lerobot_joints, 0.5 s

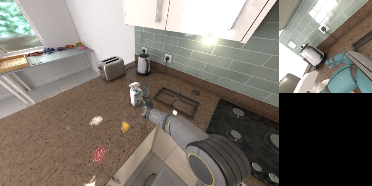R joints -54 29 12 100 -149 36 -110, 370 553 196, 11 99 -1, 97 -11 -22, 81, tips 13 -11 103, 18 89 104, 3 90 106. Torso joints 552. Base. Head 43 43. Camera 0 216 619, 54 50 -68, 68 -73 0
{"j1.pos": -53.7, "j2.pos": 29.1, "j3.pos": 12.3, "j4.pos": 99.8, "j5.pos": -148.9, "j6.pos": 35.6, "j7.pos": -110.1, "grip.pos": 100, "thumb_x.pos": 12.5, "thumb_y.pos": -10.8, "thumb_z.pos": 103.1, "index_x.pos": 17.8, "index_y.pos": 89.3, "index_z.pos": 104.1, "middle_x.pos": 3.4, "middle_y.pos": 89.8, "middle_z.pos": 105.5, "t1.pos": 551.5, "forward.pos": 0.0, "left.pos": 0.0, "turn_left.pos": 0.0, "pan.pos": 42.9, "tilt.pos": 43.0}

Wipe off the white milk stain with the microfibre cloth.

{"j1.pos": -52.2, "j2.pos": 25.3, "j3.pos": 12.6, "j4.pos": 104.5, "j5.pos": -150.8, "j6.pos": 35.7, "j7.pos": -107.9, "grip.pos": 100, "thumb_x.pos": 12.5, "thumb_y.pos": -11.2, "thumb_z.pos": 103.4, "index_x.pos": 17.7, "index_y.pos": 89.2, "index_z.pos": 104.2, "middle_x.pos": 3.5, "middle_y.pos": 90.0, "middle_z.pos": 105.5, "t1.pos": 551.5, "forward.pos": 0.0, "left.pos": 0.0, "turn_left.pos": 0.0, "pan.pos": 42.6, "tilt.pos": 43.0}
